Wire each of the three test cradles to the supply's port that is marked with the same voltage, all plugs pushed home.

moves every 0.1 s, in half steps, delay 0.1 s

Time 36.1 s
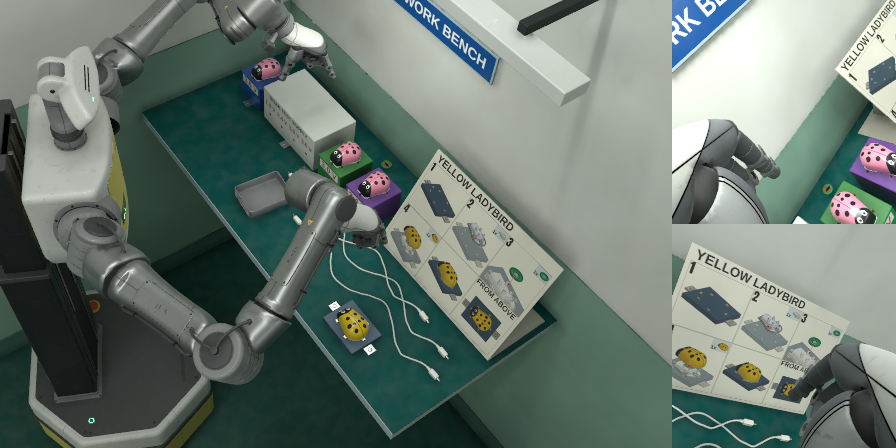C553 R529838489500600500598500518073t509490633i517612634m507547585r488543574e468821413 L500823599500600500402500482073t509510633i517389635m507453580r489457571e429804665

Rm500500495r501500497
hold
hold
hold
B498497502
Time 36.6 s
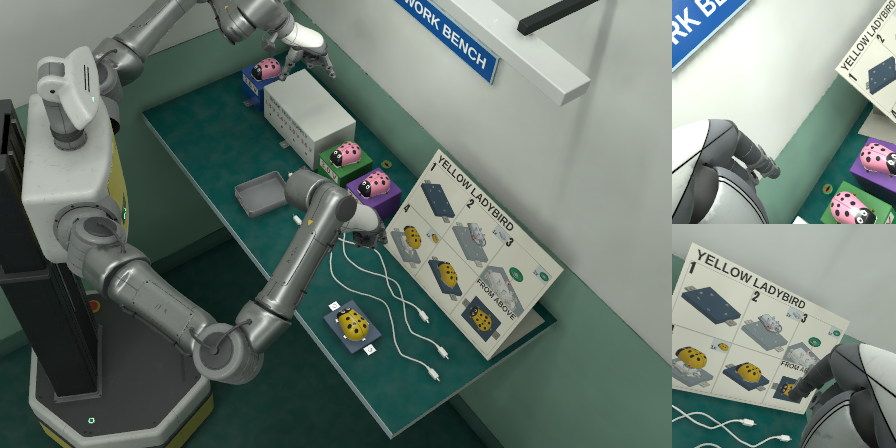C553 R529838489500600500598500518073t509490633i517612634m507547580r489543572e468821413 L500823599500600500402500482073t509510633i517389635m507453580r489457571e429804665

B492489506
R496498499 B484478512
B476468517
B470459522
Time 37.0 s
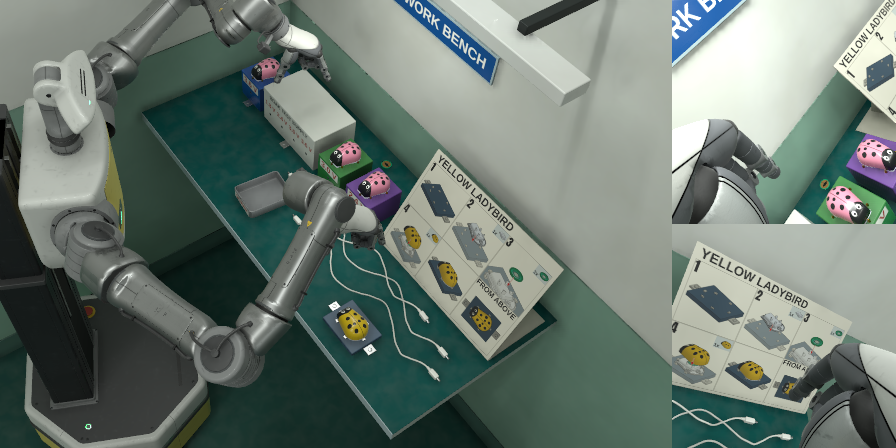C553 R526838487500600500598500521073t509490633i517612634m507547580r489543572e468821407 L494824595500600500402500479073t509510633i517389635m507453580r489457571e420804658

B465452525
B463448528
B462447529
L500500500 B463449528
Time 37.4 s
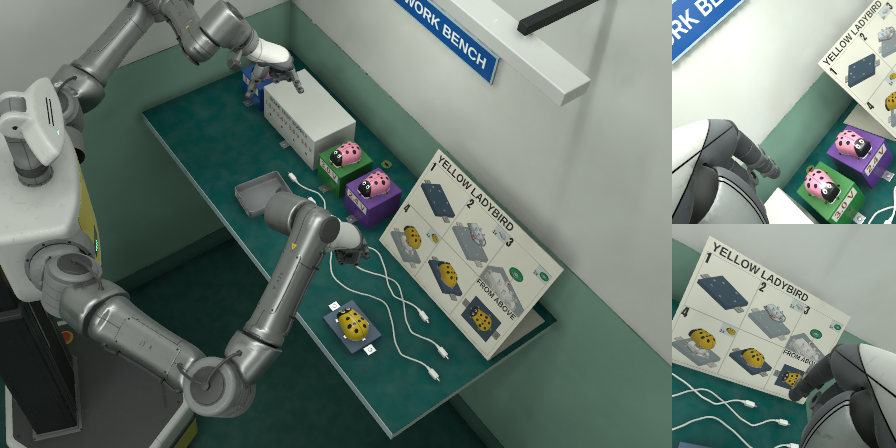C553 R519838476500600500596500528073t509490633i517612634m507547580r489543572e466821396 L479823583500600500404500472073t509510633i517389635m507453580r489457571e405804644

B466454525
B472461521
B478469516
B485480511
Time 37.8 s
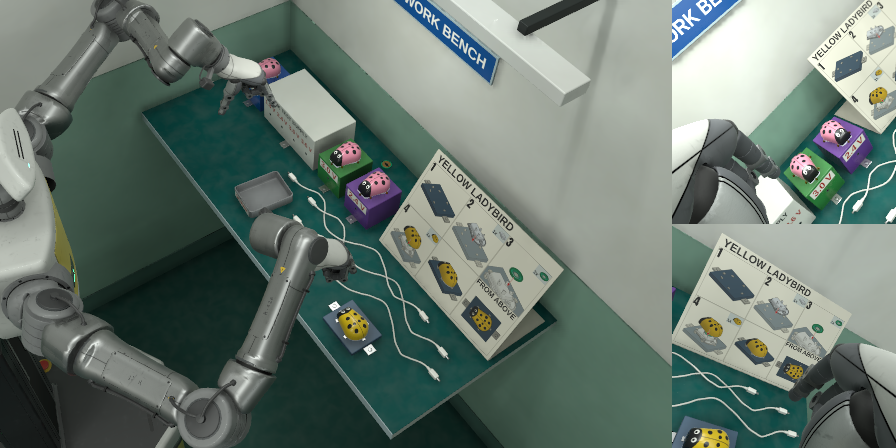C553 R512838466500600500594500534073t509490633i517612634m507547580r489543572e466821383 L466823570500600500406500466073t509510633i517389635m507453580r489457571e386804625

hold
hold
hold
hold
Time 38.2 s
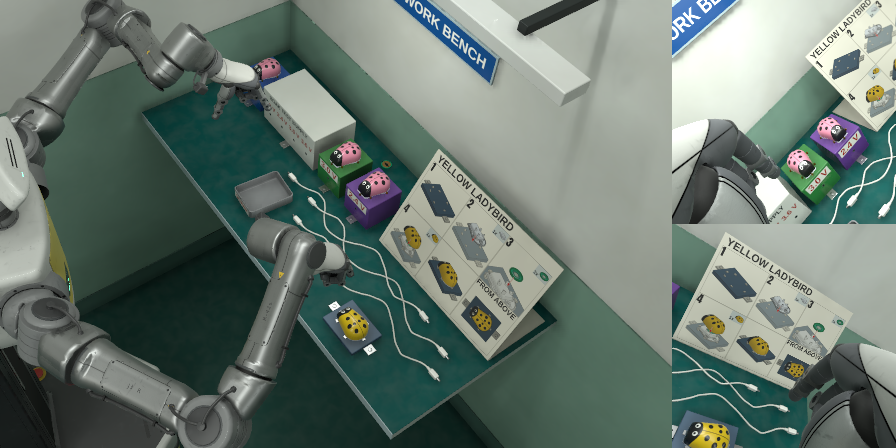C553 R512838466500600500593500536073t509490633i517612634m507547580r489543572e466821379 L464824569500600500407500465073t509510633i517389635m507453580r489457571e381804620

hold
hold
hold
hold
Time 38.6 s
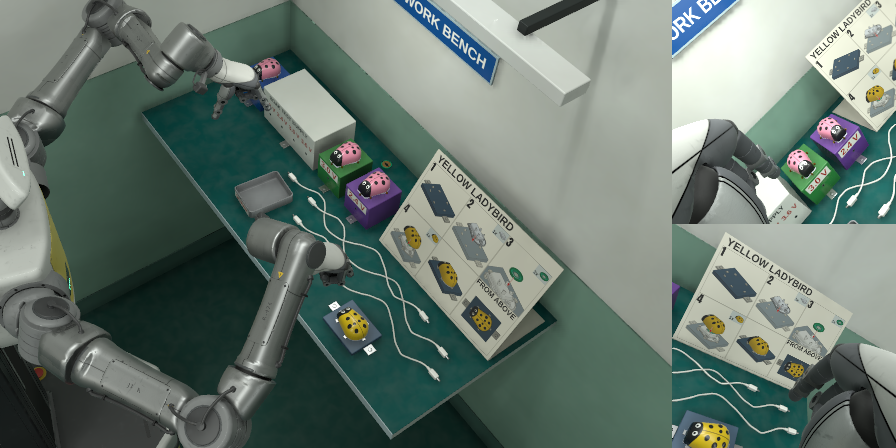C553 R511838465500600500594500535073t509490633i517612634m507547580r489543572e466821379 L463823568500600500406500465073t509510633i517389635m507453580r489457571e381804620

hold
hold
hold
hold
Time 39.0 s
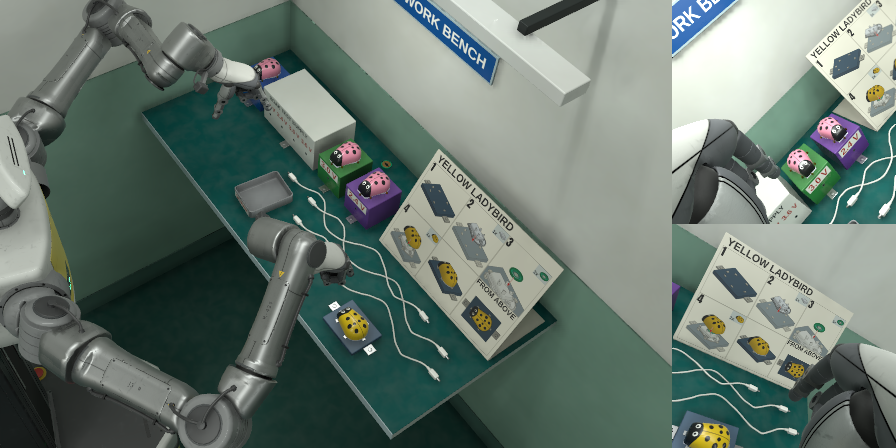C553 R511838465500600500594500535073t509490633i517612634m507547580r489543572e466821379 L463823568500600500406500465073t509510633i517389635m507453580r489457571e381804620

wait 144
R497498501
R493502506504500502500
R487506514511502505500e500502500
R479510524518504510500e498506495
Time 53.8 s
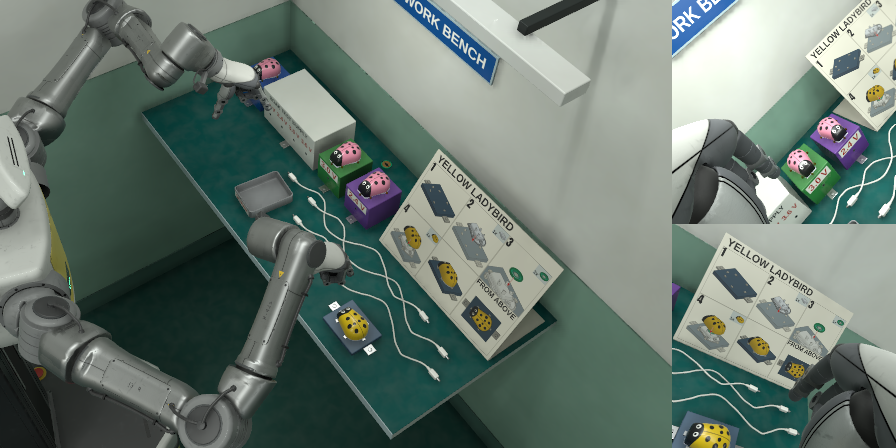C553 R511839466499600502594500535073t509490633i517612634m507547580r489543572e466822379 L463823568500600500406500465073t509510633i517389635m507453580r489457571e381804620

R471512531526508515500e498508495
R464516539533510520500e495508491
R456516546540514528500e493512486
R447514553548516536500e491512485
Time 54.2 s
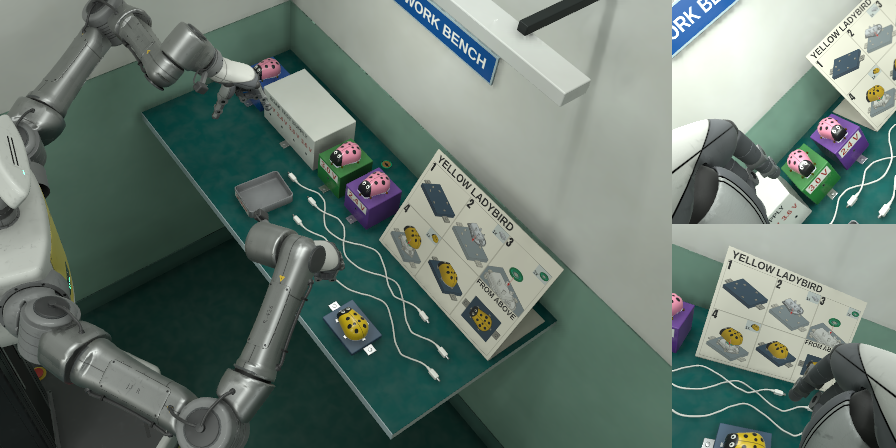C553 R504842474488597521595505530073t509490633i517612634m507547580r489543571e464823376 L463823568500600500406500465073t509510633i517389635m507453580r489457571e381804620

R441508557553522544500e490512483
R434502559557526555500e488512482
R434490559560532567500e487514479
R437480556564538580500e487520479
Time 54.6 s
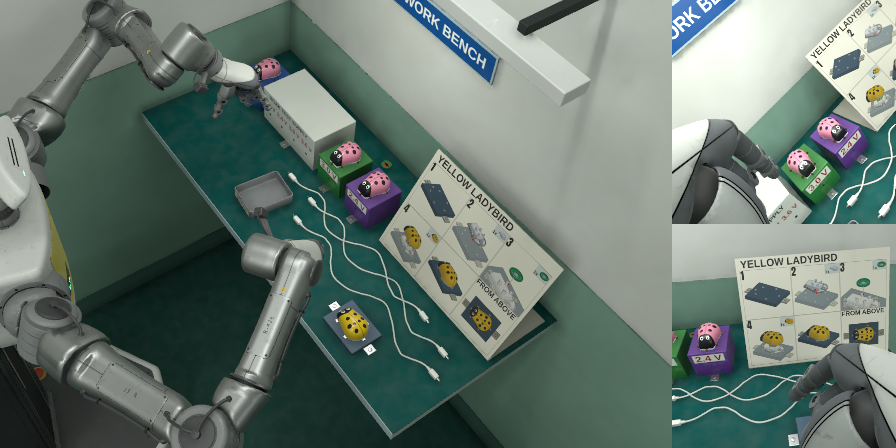C553 R491842488465574558594528520073t509490633i517612634m507547580r489543571e462824372 L463823568500600500406500465073t509510633i517389635m507453580r489457571e381805620

R447464551565544591500e487522479
R465448546569550603500e486518481
R489432541573554614500e488520486
R519414532577554620500e493524491 Le503500499
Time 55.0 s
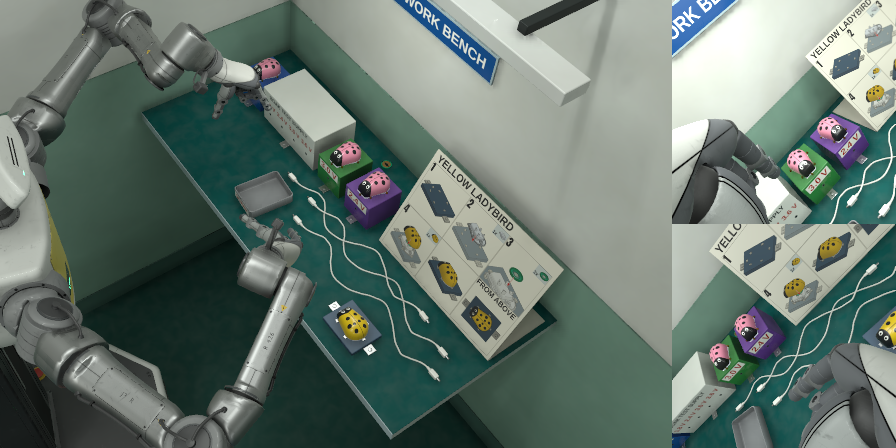C553 R482832500462510592563575517073t509490633i517612634m507547580r489543571e459827368 L463823568500600500406500465073t509510633i517389635m507453580r489457571e381804620

R552408520580554619500e501530498
R580408506582552613500e506530507 Le503500499
R602414490582550607500
R618426474583550601500
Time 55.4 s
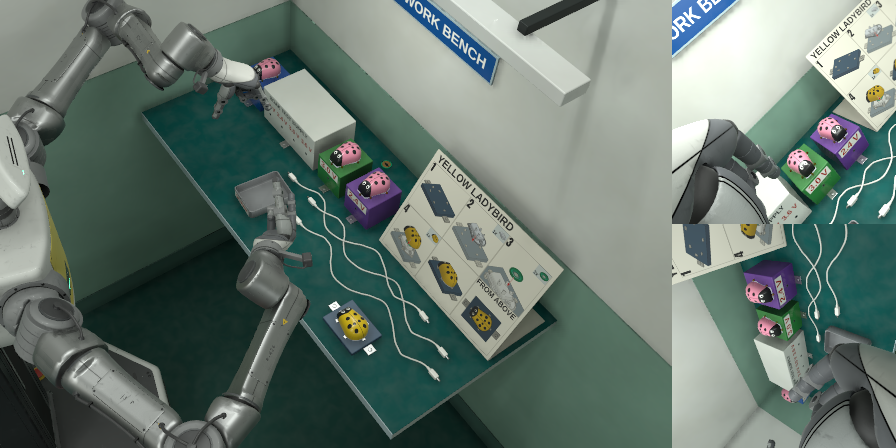C553 R497810503517447583504585553074t509490633i517612634m507547580r489543571e460831369 L463823568500600500406500465073t509510633i517389635m507453580r489457571e381804620

R624446460583550596500
R624472449582550594500
R618502442580548593500e521528533
R606530441575548593500
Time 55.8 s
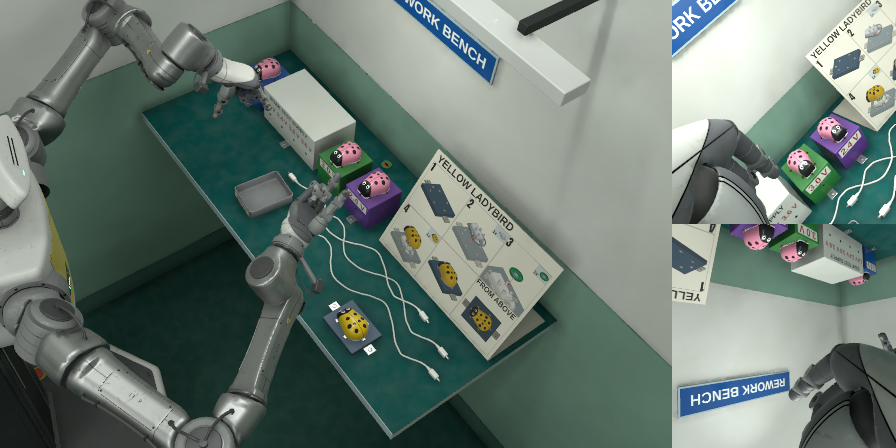C553 R525801493578447534485537592074t509490633i517612634m507547580r489543571e463837374 L463823568500600500406500465073t509510633i517389635m507453580r489457571e381804620

R589556445570546591500
R571576452564546589500e522516540
R550592460559546586500e523504543
R528598471550546580500e523498543
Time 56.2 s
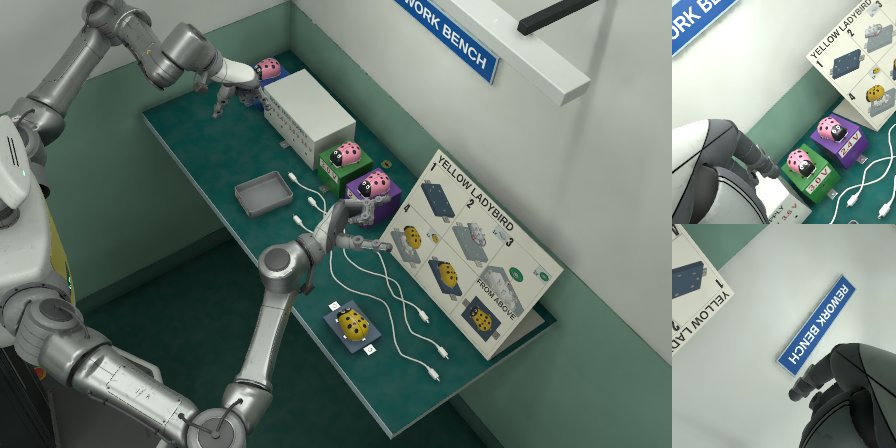C553 R543814481600494494505490599074t509490633i517612634m507547580r489543571e466840379 L463823568500600500406500465073t509510633i517389635m507453580r489457571e381804620

R508602477540546574500e521500542
R492594483533544566500e518500538
R480584487527540559500e517492536
R472574490519536552500e513496530
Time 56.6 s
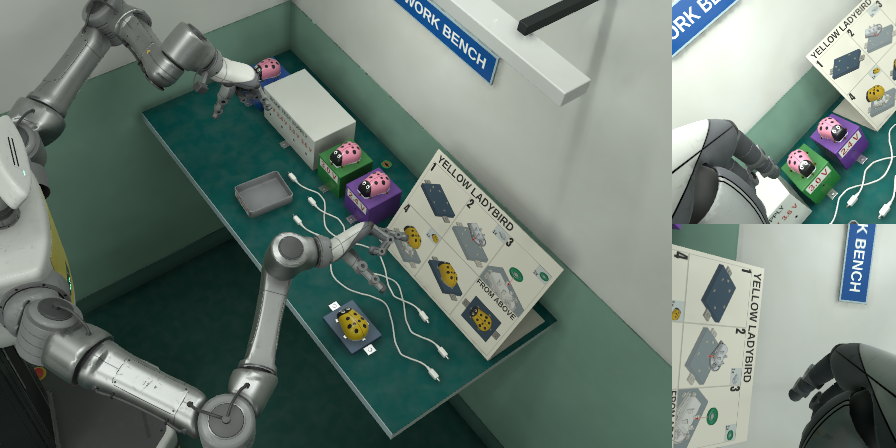C553 R545839475579554470549474583074t509490633i517612634m507547580r489543571e470839387 L463823568500600500406500465073t509510633i517389635m507453580r489457571e381804620

R469560491512530542500e512492527
R470544494507526534500e509496524
R475532493504520526500e508500521
R480522496503514519500e506500516
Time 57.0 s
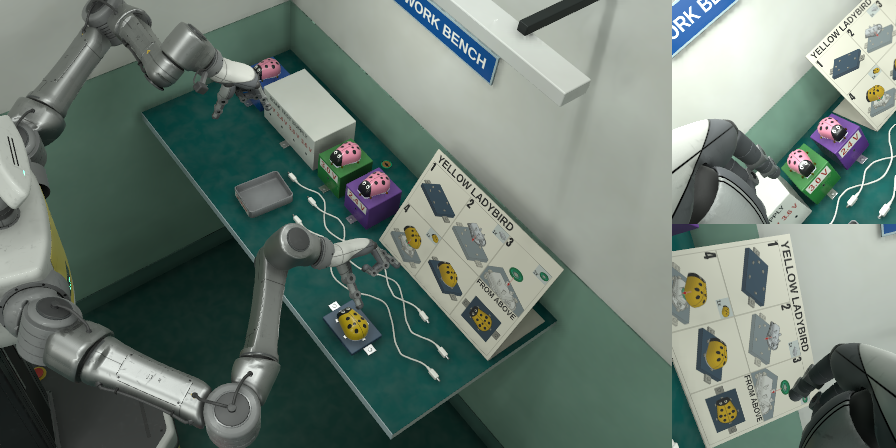C553 R539852472553576462571484569074t509490633i517612634m507547580r489543571e472838391 L463823568500600500406500465073t509510633i517389635m507453580r489457571e381804620

R488512497e504500511
Re503500508
hold
hold
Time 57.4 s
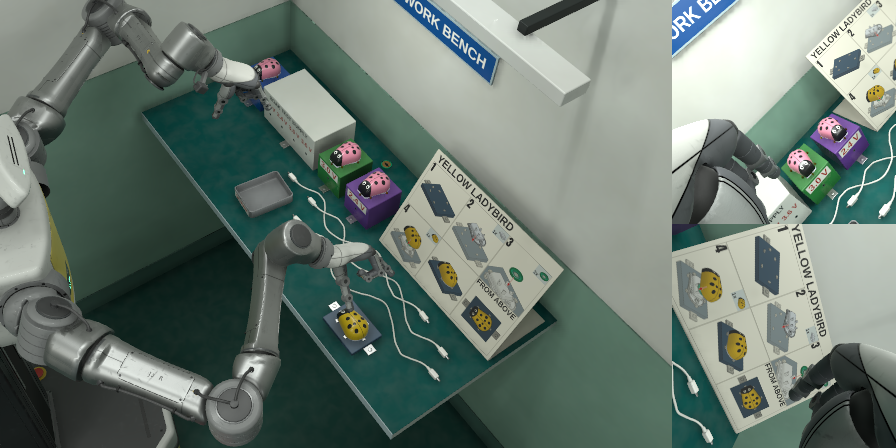C553 R537855472547579461575488566074t509490633i517612634m507547580r489543571e472838392 L463823568500600500406500465073t509510633i517389635m507453580r489457571e381804620

R497498501500500500500
hold
hold
hold
R501498494500504500500t501503501i500493502 L502498496506498501500t500497501i499502501
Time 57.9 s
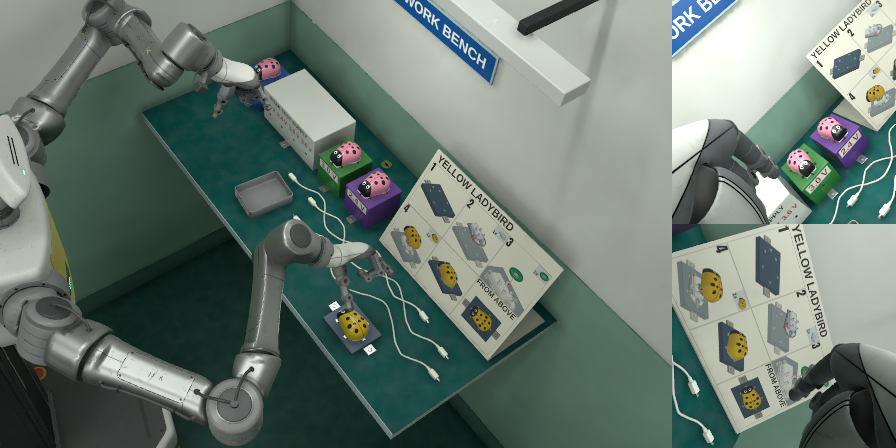C553 R537855472547579461575488566074t509490633i517612634m507547580r489543571e472838392 L463823568500600500406500465073t509510633i517389635m507453580r489457571e381804620

R506500492498508499500t501507501i500490502 L506500496512496503500t501493501i499505501
R521516496498510499500t502510501i500488501 L523518503518494503500t502490501i500508501
R536536502498510499500t502510500i500489500 L539540517522492505500t502490500i500509500
R546554513496510498500t502509500i500490500 L552564531522492505500t501491500i500510500
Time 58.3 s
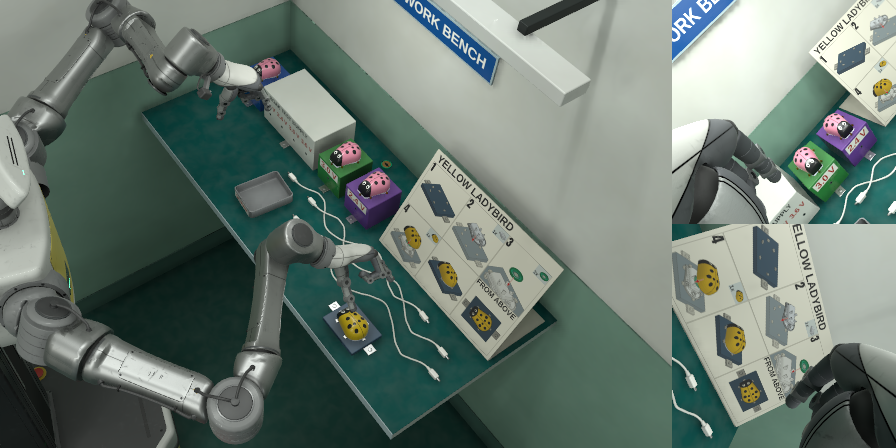C553 R540857471545579458578489562058t510499634i517600636m507547580r489543571e473840395 L467826569498600509408502462060t510501634i516397636m507453580r489457571e388804617

R551564522496510498500t502509500i500490500 L557576540523492503500t501491500i500509500
R552568527498508499500t502510500i500490500 L556580546521492502500t501490500i500510500
R550568526498506499500t502510500i500489500e510526552 L556582548521494502500t501491500i500510500
R551566524497504501500t502509500i500489500e508526553 L555582545521494502500t501491500i500509500
